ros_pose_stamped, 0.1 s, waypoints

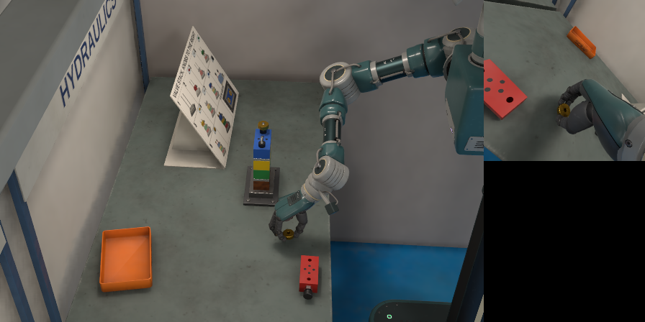R 499 141 33, 0 -1 -100, 98 21 0, 20, tips 15 29 124, 24 62 125, 6 66 125, -10 43 56, -22 42 50. Base. Camera 509 1411 1334, 7 -77 -64, -100 -8 -1
pose: {position: {x: 0.4985, y: 0.1415, z: 0.0330}, orientation: {x: 0.628, y: 0.778, z: -0.006, w: 0.003}}
gripper: {position: 0.0205}
thumb: {thumb_x: 0.0146, thumb_y: 0.0286, thumb_z: 0.1236}
index: {index_x: 0.0241, index_y: 0.0623, index_z: 0.1251}
middle: {middle_x: 0.0057, middle_y: 0.0658, middle_z: 0.1254}
ring: {ring_x: -0.0100, ring_y: 0.0433, ring_z: 0.0557}
little: {little_x: -0.0219, little_y: 0.0421, little_z: 0.0505}
base: {forward: 0.0000, left: 0.0000, turn_left: 0.000}

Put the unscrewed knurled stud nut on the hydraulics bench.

pose: {position: {x: 0.4989, y: 0.1413, z: 0.0157}, orientation: {x: 0.628, y: 0.778, z: -0.004, w: 0.004}}
gripper: {position: 0.0063}
thumb: {thumb_x: 0.0166, thumb_y: 0.0478, thumb_z: 0.1173}
index: {index_x: 0.0221, index_y: 0.0540, index_z: 0.1222}
middle: {middle_x: 0.0056, middle_y: 0.0555, middle_z: 0.1219}
ring: {ring_x: -0.0101, ring_y: 0.0435, ring_z: 0.0556}
little: {little_x: -0.0216, little_y: 0.0421, little_z: 0.0504}
base: {forward: 0.0002, left: -0.0002, turn_left: 0.000}
